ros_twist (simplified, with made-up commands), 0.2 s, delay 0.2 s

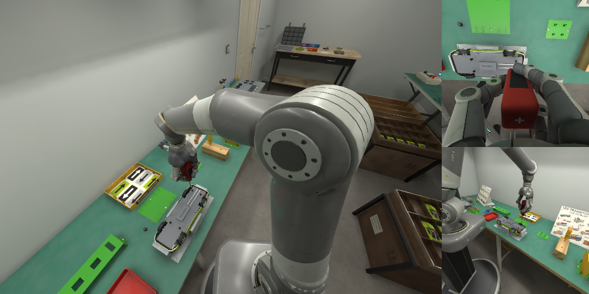R 393 345 259, 0 -1 -100, 92 -38 0, 36, tips 0 -27 175, 30 4 176, 0 31 178, -30 5 177. Base. Camera 21 163 812, 70 5 -71, 8 -100 0

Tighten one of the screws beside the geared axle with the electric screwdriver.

twist: {linear: {x: 0.002, y: -0.002, z: -0.019}, angular: {x: -0.02, y: -0.02, z: 0.00}}
gripper: {position: 0.021}
thumb: {thumb_x: 0.000, thumb_y: 0.000, thumb_z: 0.000}
index: {index_x: 0.000, index_y: 0.000, index_z: 0.000}
middle: {middle_x: 0.000, middle_y: 0.000, middle_z: 0.000}
ring: {ring_x: 0.000, ring_y: 0.000, ring_z: 0.000}
cmd_vel: {linear: {x: 0.000, y: 0.000}, angular: {z: 0.00}}
